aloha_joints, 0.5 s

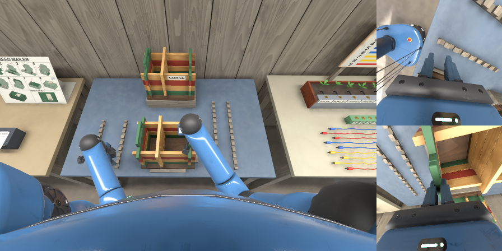R joints -36 2 112 -10 -99 33, 438 -6 246, 31 0 -95, 1 100 1, 13. L joints 32 -6 100 0 -93 -107, 346 385 117, 0 0 -100, 96 27 0, 29. Torso joints 840. Base. Head 0 62. Camera 95 0 967, 47 0 -88, 0 -100 0
[0.565, -0.113, 1.740, -0.003, -1.627, -1.867, 0.30, -0.625, 0.039, 1.952, -0.180, -1.730, 0.580, 0.14, 0.840, 0.000, 0.000, 0.000, 0.001, 1.082]

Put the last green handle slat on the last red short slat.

[0.564, -0.113, 1.740, -0.003, -1.627, -1.867, 0.30, -0.626, 0.038, 1.952, -0.181, -1.728, 0.581, 0.30, 0.840, 0.000, 0.000, 0.000, 0.001, 1.082]
